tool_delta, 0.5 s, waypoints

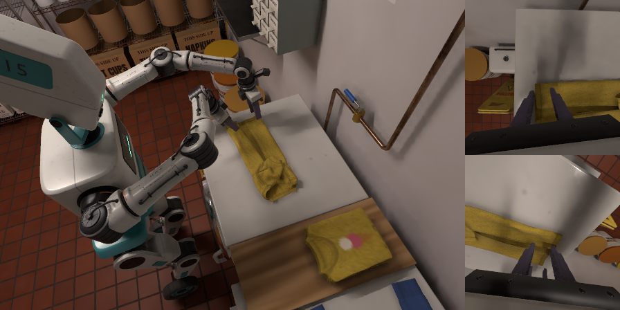R -102 897 788, 36 91 23, -55 0 83, 40. L 0 904 854, 13 99 4, 45 -2 -89, 40. Base. Camera 947, -9 82 57, 99 11 0

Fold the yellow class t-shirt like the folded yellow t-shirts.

R501526511504496511500 L499500505501500513500 B500500500
